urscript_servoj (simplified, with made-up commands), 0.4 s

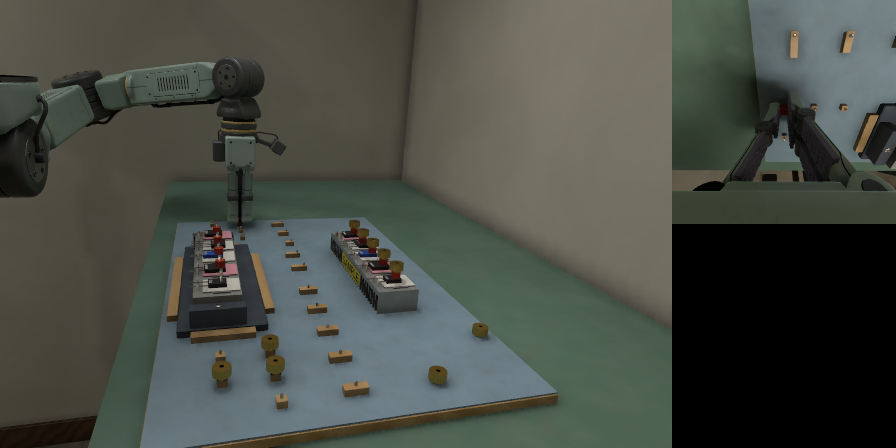R joints -66 99 75 126 74 97 -40, 595 13 39, -1 0 -100, -37 -93 0, 9. Torso joints 570. Base. Camera 214 -783 292, 58 76 -29, 80 -60 5
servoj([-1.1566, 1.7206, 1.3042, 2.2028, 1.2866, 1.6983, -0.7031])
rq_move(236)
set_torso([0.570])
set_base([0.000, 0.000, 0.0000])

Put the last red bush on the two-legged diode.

servoj([-1.1287, 1.7560, 1.2542, 2.2068, 1.2255, 1.7103, -0.7511])
rq_move(242)
set_base([0.000, 0.000, -0.0001])
